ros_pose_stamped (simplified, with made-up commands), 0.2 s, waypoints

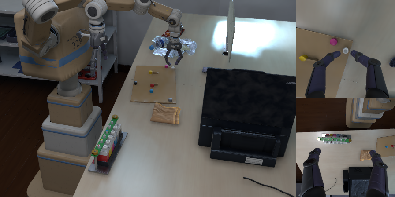R 280 -247 386, 0 0 -100, 0 100 0, 126, tips 0 -74 146, 0 74 147. L 464 492 49, 0 0 -100, 89 45 0, 27, tips 0 22 146, 0 -21 147. Base. Camera 788 -1498 1094, -20 81 -55, 97 25 2
right_pose: {position: {x: 0.2802, y: -0.2469, z: 0.3855}, orientation: {x: 0.000, y: -1.000, z: 0.000, w: 0.001}}
right_gripper: {position: 0.1261}
right_thumb: {thumb_x: 0.0000, thumb_y: -0.0744, thumb_z: 0.1461}
right_index: {index_x: 0.0000, index_y: 0.0737, index_z: 0.1467}
left_pose: {position: {x: 0.4641, y: 0.4920, z: 0.0494}, orientation: {x: 0.522, y: 0.853, z: -0.001, w: 0.002}}
left_gripper: {position: 0.0266}
left_thumb: {thumb_x: 0.0000, thumb_y: 0.0219, thumb_z: 0.1459}
left_index: {index_x: 0.0000, index_y: -0.0213, index_z: 0.1470}
base: {forward: 0.0000, left: 0.0000, turn_left: 0.000}

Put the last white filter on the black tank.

right_pose: {position: {x: 0.2805, y: -0.2479, z: 0.3852}, orientation: {x: 0.000, y: -1.000, z: -0.001, w: 0.001}}
right_index: {index_x: 0.0000, index_y: 0.0736, index_z: 0.1468}
left_pose: {position: {x: 0.4639, y: 0.4913, z: 0.0495}, orientation: {x: 0.523, y: 0.852, z: -0.002, w: -0.001}}
left_gripper: {position: 0.0265}
left_thumb: {thumb_x: 0.0000, thumb_y: 0.0219, thumb_z: 0.1465}
left_index: {index_x: 0.0000, index_y: -0.0212, index_z: 0.1471}
base: {forward: -0.0004, left: 0.0003, turn_left: 0.000}
